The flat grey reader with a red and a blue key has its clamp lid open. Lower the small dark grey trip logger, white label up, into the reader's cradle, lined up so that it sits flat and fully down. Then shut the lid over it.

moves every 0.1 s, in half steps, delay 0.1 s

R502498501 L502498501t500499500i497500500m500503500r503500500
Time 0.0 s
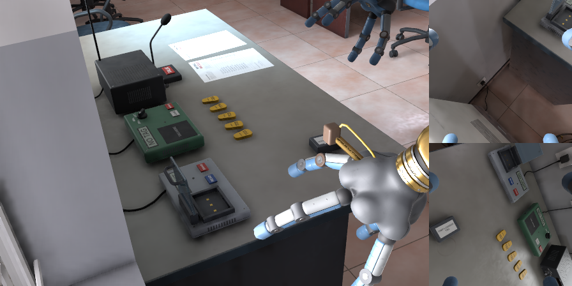C533 R574621548434567467440480578195t500390679i609500679m500609679r391500679e706594516 L530631387441577525482457588195t500610679i610500679m500390679r390500679e668594407

Lt500495501i492500502m500508502r508500502
Lt500483505i484500505m500516505r516500505
R503500499 Lt500483505i484500504m500516504r516500504
Lt500486504i483500504m500517504r517500504
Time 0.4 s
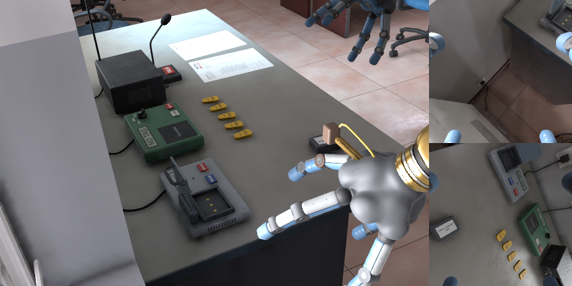C533 R574621549434568467440480578195t500390679i609500679m500609679r391500679e706594516 L530631387441577525482457588177t500598682i599500682m500401682r401500682e668594407

Lt500492501i483500503m500512502r517500503
Lt500494500i483500502m500510501r517500502
Lt500495500i483500501m500507500r517500501
Lt500494499i483500500m500505499r517500500
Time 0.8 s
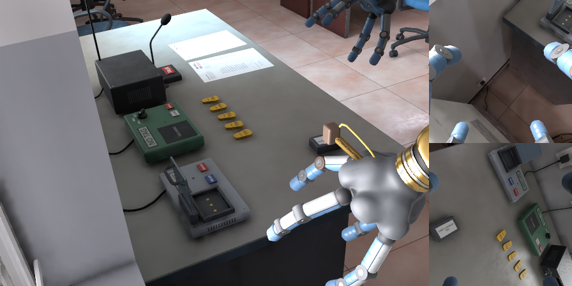C533 R574621548434568467440480578195t500390679i609500679m500609679r391500679e706594516 L530631387441577525482457588147t500585684i575500686m500418684r425500686e668594407

Lt500493499i483500499m500505499r517500499
Lt500492499i484500499m500505499r516500499
Lt500490498i484500498m500505499r516500498
Lt500489498i486500498m500505499r516500498
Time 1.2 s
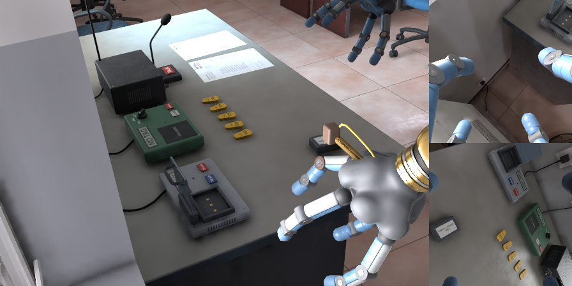C533 R574621548434568467440480578195t500390679i609500679m500609679r391500679e706594516 L530631387441577525482457588130t500575683i555500684m500425683r445500684e668594407

Lt500490497i490500498m500505499r516500497
Lt500492497i493500497m500505499r516500496
Lt500495498i495500497m500505498r515500495
L504496500i496500497m500505498r515500494
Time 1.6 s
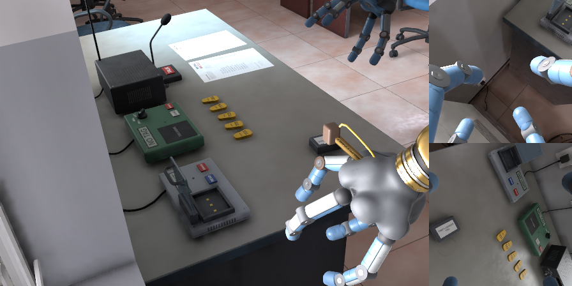C533 R574621548434568467440480578195t500390679i609500679m500609679r391500679e706594516 L530631387441577525482457588112t500563679i543500681m500431682r465500680e668594407

Li497500498m500505498r515500494
Lm500505498r514500493
Lr514500493
Lr513500492
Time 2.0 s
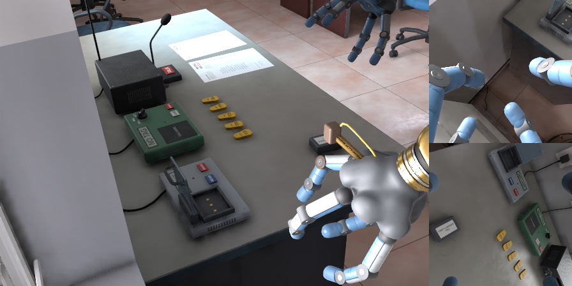C533 R574621548434568467440480578195t500390679i609500679m500609679r391500679e706594516 L531631387441577525482457588106t500563679i540500679m500437679r481500673e668594407

R505498503 L504500505r513500492
R511498513 L510500521499504502500r512500491
R518498523 L514502543496510503500r512500491
R521500529 L522506575494518503500r511500490
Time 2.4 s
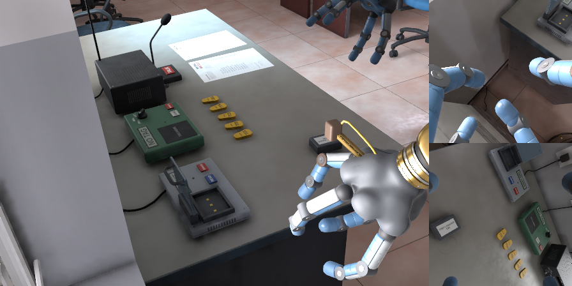C533 R576621551434567467440480578195t500390679i609500679m500609679r391500679e707594516 L532631392442577526485458589105t500563679i540500679m500437679r498500661e670593407

R524500533 L528508602494524503500r511500490
R524498533 L531510618493528505500r510500489
R524498533 L533510623492532507500r510500489
R525500535 L534512626490536506500r509500488
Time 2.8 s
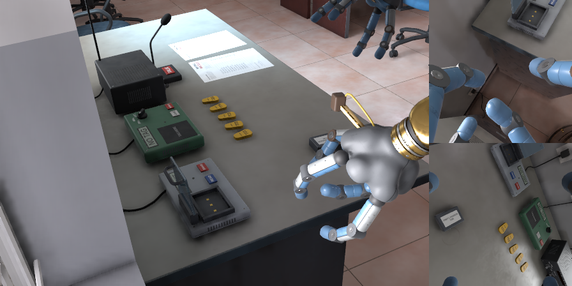C533 R581621558434567467440480578195t500390679i609500679m500609679r391500679e706594516 L538634417445577534506464593105t500563679i540500679m500438679r511500648e680592408

R525500535 L534512626490536506500r508500488
R525498535 L533512623492536507500r508500488
R525498535 L533510623492538507500r507500488
R525498533 L533512623490540506500r507500487
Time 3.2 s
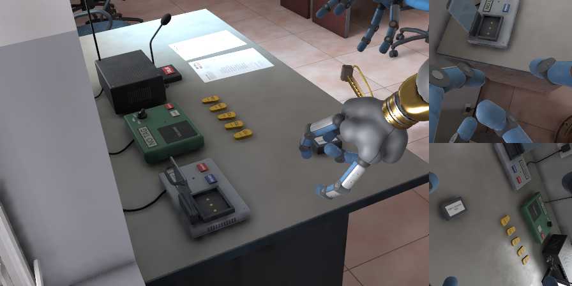C533 R586621566434567467440480578195t500390679i609500679m500609679r391500679e706594518 L546637445452577542534472590105t500563679i540500679m500438679r521500633e683591407

R525498535 L533512623490540506500r506500488
R525498535 L532510625490538506500r503500490
R525500533 L531508624490538506500r501500493
R525500533 L531510622490538506500r500500494
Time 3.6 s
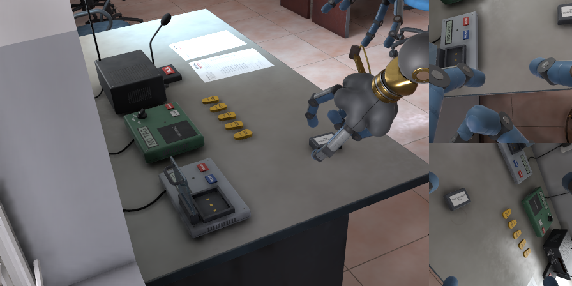C533 R592621574434567467440480578195t500390679i609500679m500609679r391500679e704594520 L553640474462579548560482578105t500562679i540500679m500438679r526500620e678592406

R524498533 L531510622490538506500r500500494
R522498532 L533512623490538506500r499500495
R521498529 L531512624492538507500
R520498526 L531514624493536505500r500500499
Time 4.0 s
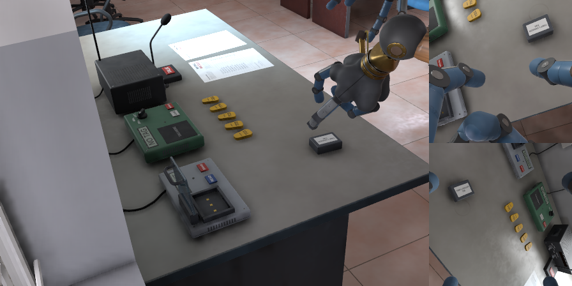C533 R596621582434567467440480578195t500390679i609500679m500609679r391500679e703594522 L560643502472581551581491558105t500562679i540500679m500438679r526500613e666594408

R519498521 L531518622491534504500
R511498510 L530524621491532504500
R504498502 L527530618493530505500
L522538606495524504500
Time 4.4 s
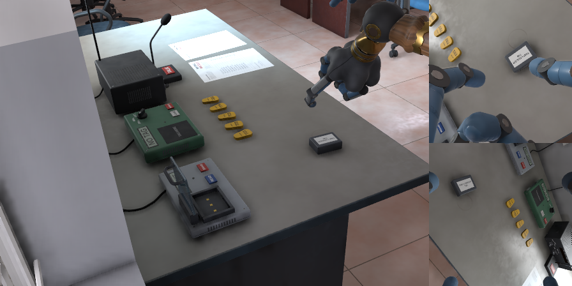C533 R599621585434567467440480578195t500390679i609500679m500609679r391500679e702594523 L567649529481584550593499537105t500562679i540500679m500438679r526500614e649593416

L516544587499516502500
L508540554500508500500
L501532523
L500516504
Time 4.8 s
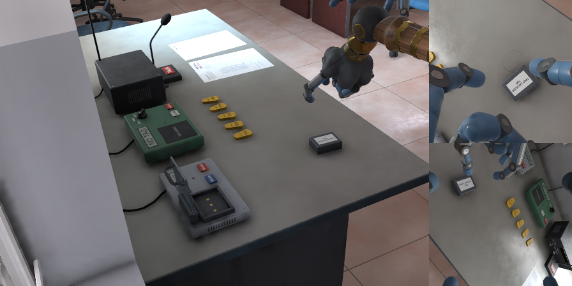C533 R599621585434568467440480578195t500390679i609500679m500609679r391500679e702594523 L569658544485585550596500529105t500562679i540500679m500438679r526500614e639591422

L501504498
L500498496502500501500
L499498497
hold
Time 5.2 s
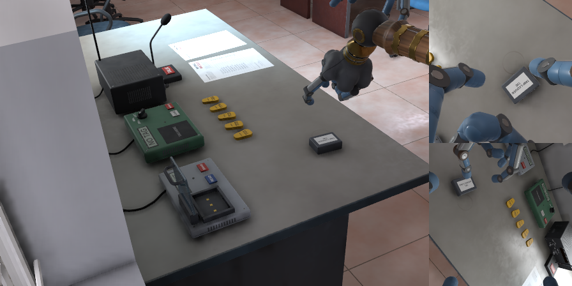C533 R599621585434567467440480578195t500390679i609500679m500609679r391500679e702594523 L569659543484585550596500529105t500562679i540500679m500438679r526500614e639591422

hold
R502498496 L500498496
R503496495
hold
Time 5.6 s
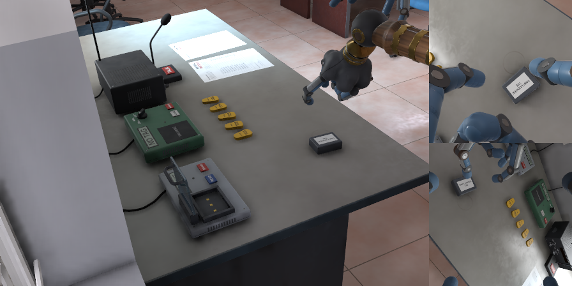C533 R599621585434567467440480578195t500390679i609500679m500609679r391500679e702594523 L569659543484585550596500529105t500562679i540500679m500438679r526500614e640591422

hold
hold
hold
L499504497
R499496497e495512504 L499510497e493512501
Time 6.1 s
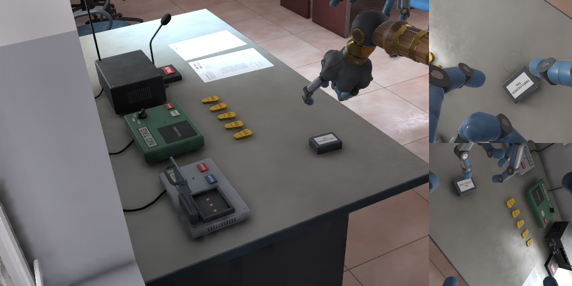C533 R599621585434567467440480578195t500390679i609500679m500609679r391500679e702594523 L569659543484585550596500529105t500562679i540500679m500438679r526500614e639591422

Re495524506 L501518498e495522502
R502496496e492530507 L501524498e496528503
Re491532509 L501528498e497532501
Re490536511 L502534496e497536501
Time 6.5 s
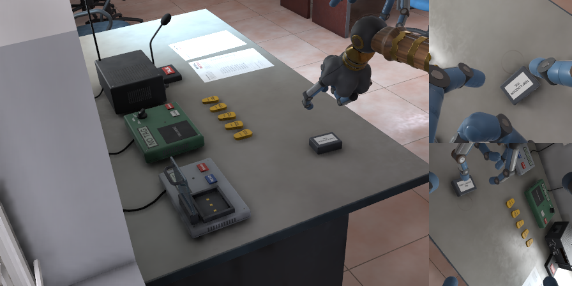C533 R599620585434568467441480578195t500390679i609500679m500609679r391500679e701600524 L569664544484585550596500529105t500562679i540500679m500438679r526500614e639597422

Re489538512 L502536496e497538501
R501498498e489536512 L501536498e496538503
Re489536512 L501534498e496536503
Re489532512 L499530497e496532503
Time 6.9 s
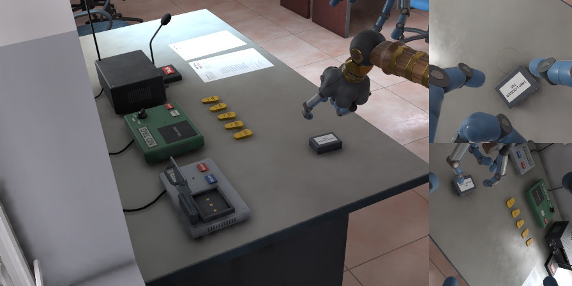C533 R599620585434568467441480578195t500390679i609500679m500609679r391500679e700608526 L569672544484585550596500529105t500562679i540500679m500438679r526500614e639606422

Re490528511 L501526498e497528501
Re491522509 L504522497e497522501
R502500496 L502514496e497516501
hold
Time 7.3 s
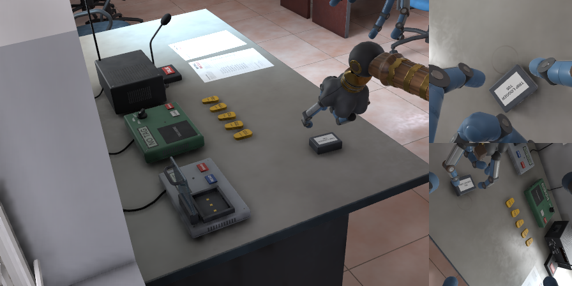C533 R599620585434568467440480578195t500390679i609500679m500609679r391500679e698613527 L569678543484585550596500529105t500562679i540500679m500438679r526500614e639611422

L501500498
hold
hold
L498512499
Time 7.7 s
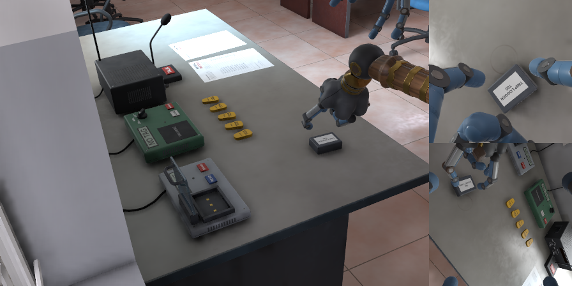C533 R599620585434567467440480578195t500390679i609500679m500609679r391500679e698613527 L569679543484585550596500529105t500562679i540500679m500438679r526500614e639611422

L496528503
L495544506
L495554506
L496550503
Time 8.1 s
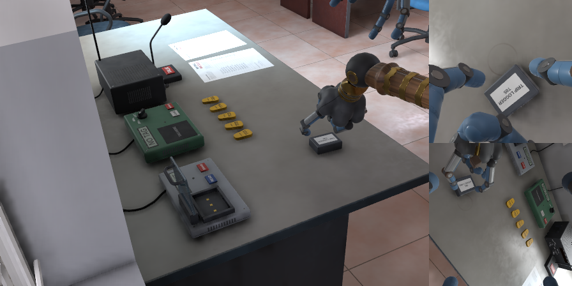C533 R599620585434568467440480578195t500390679i609500679m500609679r391500679e698613528 L568688545485585550596500529105t500562679i540500679m500438679r526500614e636610424

L498540499
L501530498
L502522496
L502510496
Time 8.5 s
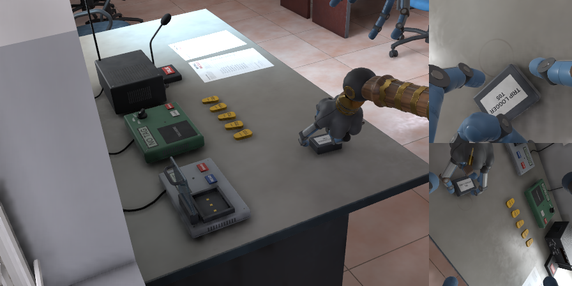C533 R599620585434567467440480578195t500390679i609500679m500609679r391500679e698613527 L567695545484585550596500529105t500562679i540500679m500438679r526500614e634610426

hold
hold
hold
Lt500485500m500509501
hold
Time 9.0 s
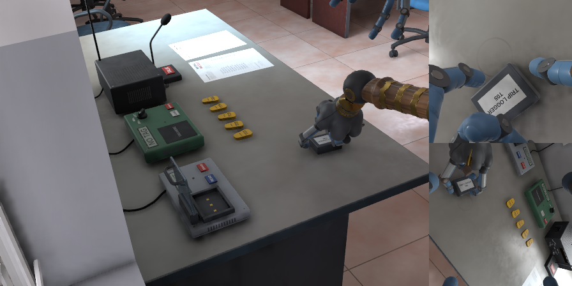C533 R599620585434567467440480578195t500390679i609500679m500609679r391500679e698613527 L567696545484585550596500529100t500559679i540500679m500439679r526500614e635610426

Lm500510501
Lm500511500
Lt500498500m500511499
Lm500509499
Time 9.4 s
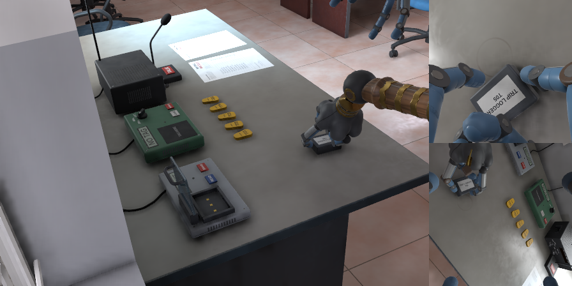C533 R599620585434567467440480578195t500390679i609500679m500609679r391500679e698613527 L567696545484585550596500529077t500548679i540500679m500451680r526500614e635610426

Lt500497499m500512498
Lt500495498m500513497
Lt500492497m500515496
Lt500490496m500515495
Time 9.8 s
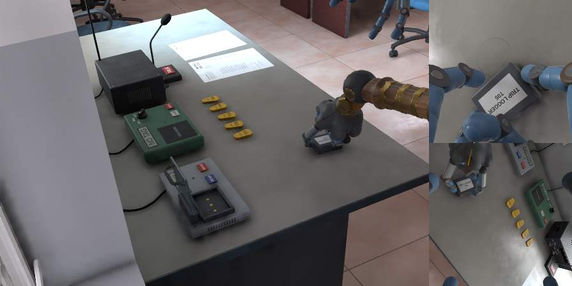C533 R599620585434567467440480578195t500390679i609500679m500609679r391500679e698613527 L567696545484585550596500529075t500549679i540500679m500455680r526500614e635610426

Lt500487495
Lt500485495
L501496498
L501484498
L499466497
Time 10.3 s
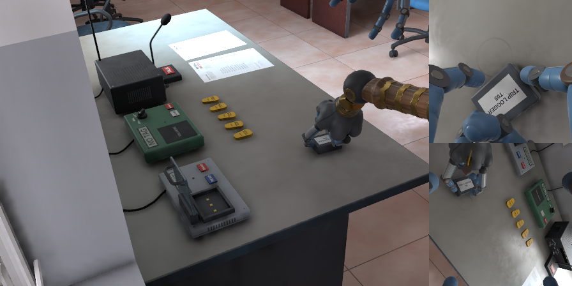C533 R599620585434567467440480578195t500390679i609500679m500609679r391500679e698613527 L567695545484585550596500529074t500547678i540500679m500453680r526500614e635610426

L496448491
L489438486
L487448486
L488464489
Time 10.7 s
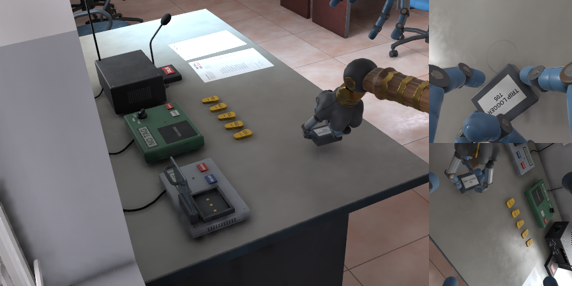C533 R599620585434567467440480578195t500390679i609500679m500609679r391500679e698613527 L566684544484585551596500530074t500547678i540500679m500453680r526500614e637610423

L493482492
hold
hold
hold
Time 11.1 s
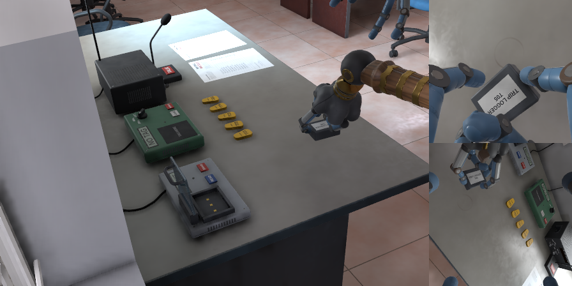C533 R599621585434567467440480578195t500390679i609500679m500609679r391500679e698613527 L564682543484585550596500529074t500547678i540500679m500453680r526500614e637610423

L492486489500492500500
L480474478500482500500
L465466464500470500500
L452464453500460500500
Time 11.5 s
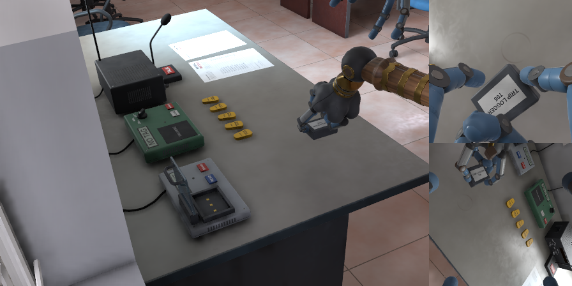C533 R599620585434567467440480578195t500390679i609500679m500609679r391500679e698613527 L559677538478585548591500542074t500547678i540500679m500453680r526500614e639611422

L444466446500452500500
L440474442500448500500
L439482444499448502500
L439488444499446502500
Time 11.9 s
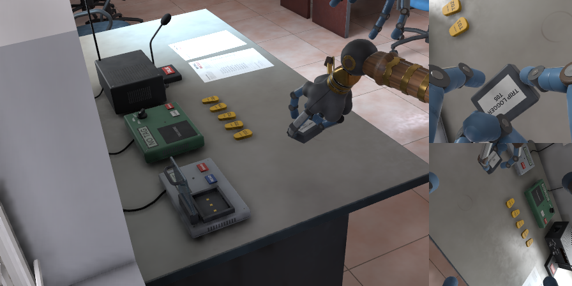C533 R599620585434567467440480578195t500390679i609500679m500609679r391500679e698613528 L546672526462585537569499573074t500547678i540500679m500453680r526500614e640611421

L440492446499446502500
L442496447499446502500
L442498447499446502500
L442498447499446502500
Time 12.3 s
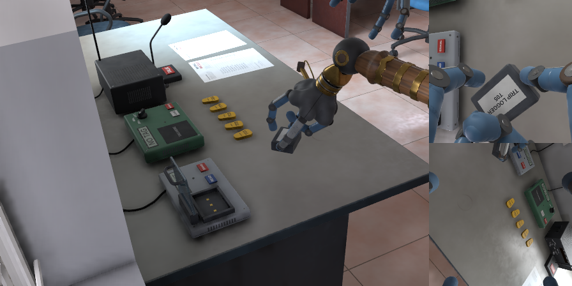C533 R599620585434567467440480578195t500390679i609500679m500609679r391500679e698613528 L532671514450585518534500594074t500547678i540500679m500453680r526500614e636610423

L440500446499446502500
L436500445500446500500
L433498443498446499500
L431498442497448501500
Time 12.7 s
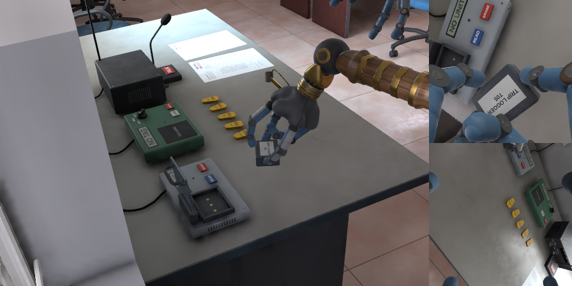C533 R599620585434567467440480578195t500390679i609500679m500609679r391500679e698613527 L519671503447585499498499600074t500547678i540500679m500453680r526500614e630608426

L433498443499452502500e434472527
L436498445500458500500
L450498454500472500500
L471498469500488500500
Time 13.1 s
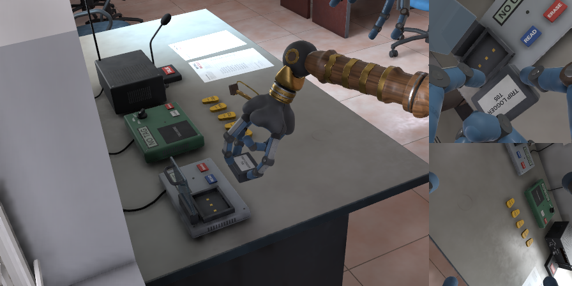C533 R598621585434568467440480578195t500390679i609500679m500609679r391500679e698613527 L503672489451585480463500593074t500547678i540500679m500453680r526500614e615602433

L489498483500496500500
L498496495
hold
hold
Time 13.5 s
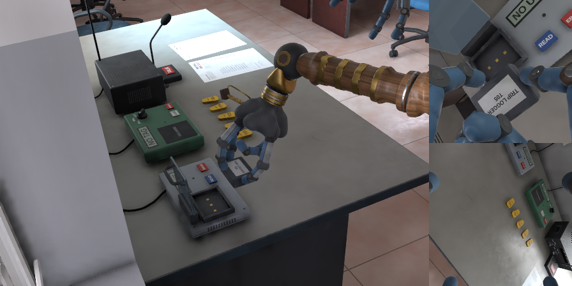C533 R599620585434567467440480578195t500390679i609500679m500609679r391500679e698613527 L502672487451585479461500592074t500547678i540500679m500453680r526500614e614601433

L488502496
L474504489
L457510482498500499500
L446516479
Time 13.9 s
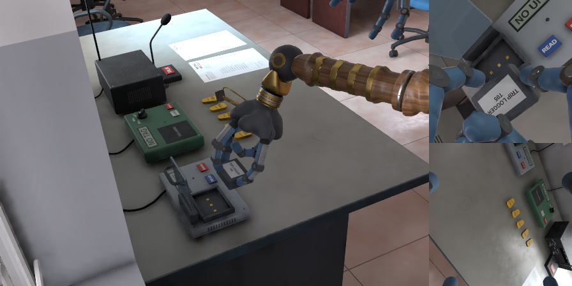C533 R599620585434567467440480578195t500390679i609500679m500609679r391500679e698613527 L496673486452585479461501592074t500547678i540500679m500453680r526500614e610599434

L442522477498500499500
L447528477
L462530482500500500500
L480532490
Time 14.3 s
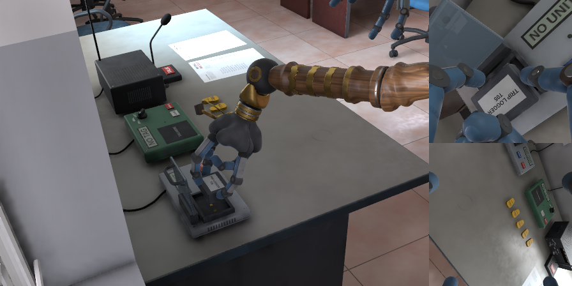C533 R598621585434568467440480578195t500390679i609500679m500609679r391500679e698613527 L484680482452585477461503592074t500547678i540500679m500453680r526500614e599591438

L496530495
L502528496
L504522497
L501514498
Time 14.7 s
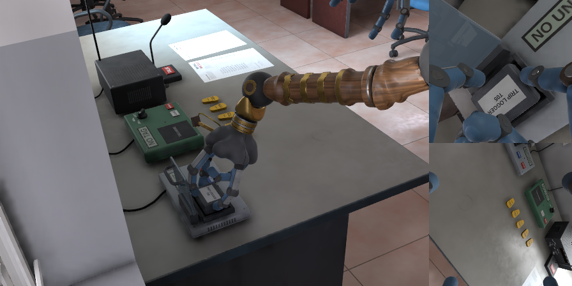C533 R599620585434567467440480578195t500390679i609500679m500609679r391500679e698613527 L483687481452585477461503592074t500547678i540500679m500453680r526500614e597589441

L503506499
hold
L504498497
hold
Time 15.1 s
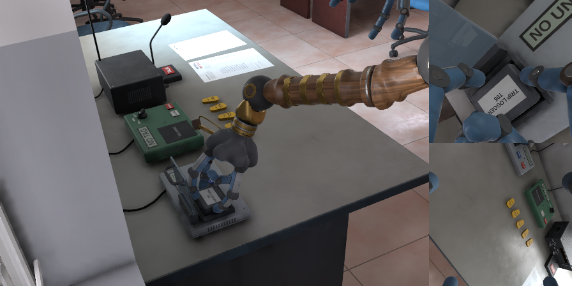C533 R599620585434567467440480578195t500390679i609500679m500609679r391500679e698613527 L483688481452585478461502592074t500547678i540500679m500453680r526500614e596588441

hold
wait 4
Lt500509500m500496500
Lt500513500m500493500
Lt500516499m500492500
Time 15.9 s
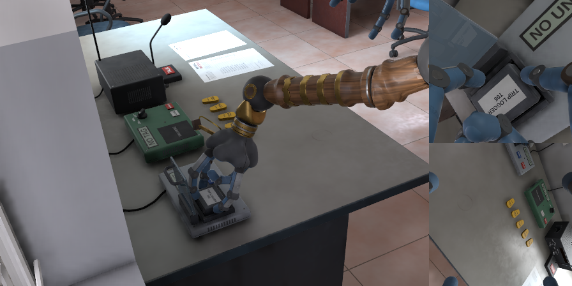C533 R599620585434567467440480578195t500390679i609500679m500609679r391500679e698613527 L483688481452585478461502592084t500554678i540500679m499451680r526500614e596588441

L502498496t500504500m500496500
Lt500495501m500500499
Lt500492501
Lt500494501
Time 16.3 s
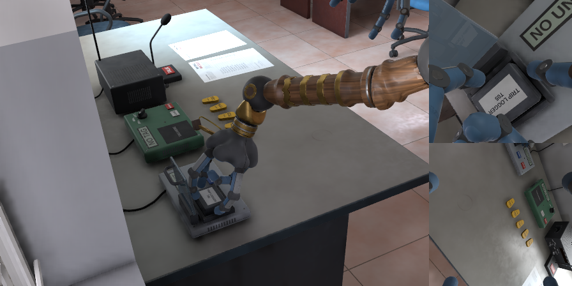C533 R599620585434567467440480578195t500390679i609500679m500609679r391500679e698613527 L483688481452585478461502592088t500555679i540500679m499447679r526500614e596588441

Lt500497500
hold
hold
L504482497
L505462498
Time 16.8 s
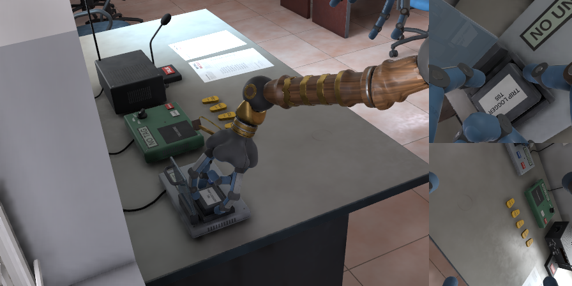C533 R599620585434567467440480578195t500390679i609500679m500609679r391500679e698613527 L483688481452585478461502592085t500552679i540500679m499448679r526500614e597589440

L506438501502500501500
L504418500
L501406498502498501500
L494404495
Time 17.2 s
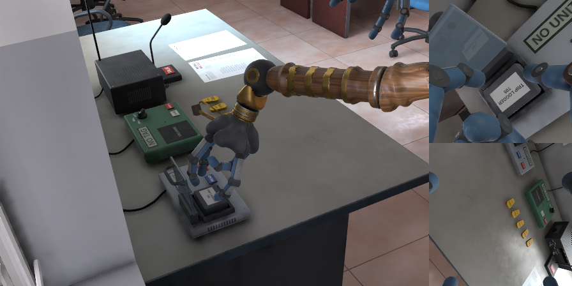C533 R599620585434567467440480578195t500390679i609500679m500609679r391500679e698613527 L484673482452585479461501592085t500552679i540500679m499448679r526500614e602594436

L477408488499500502500e481490493
L460418482499500502500
L437442470498498504500
L424472465497498505500
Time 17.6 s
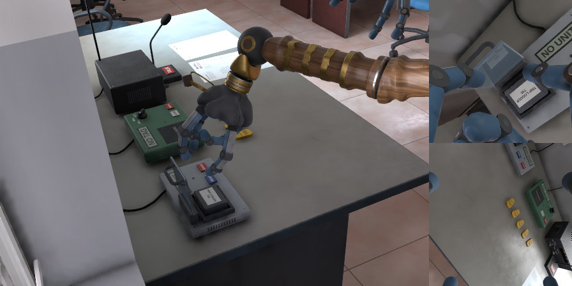C533 R599620585434567467440480578195t500390679i609500679m500609679r391500679e698613527 L479656480451584479461500592085t500552679i540500679m499448679r526500614e600593434

L430508466497500505500
L448532475
L478542486
L507536499
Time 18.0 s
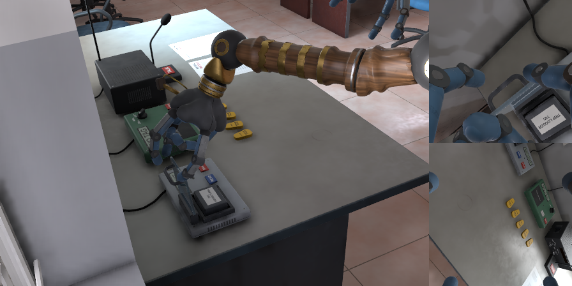C533 R598621584434568467440480578195t500390679i609500679m500609679r391500679e698613527 L463657473449583477460501592085t500552679i540500679m500448679r526500614e589584436

L531520509
L545504517503500499500
L559504521502500496500t500498500
L564510524500500496500t500497500
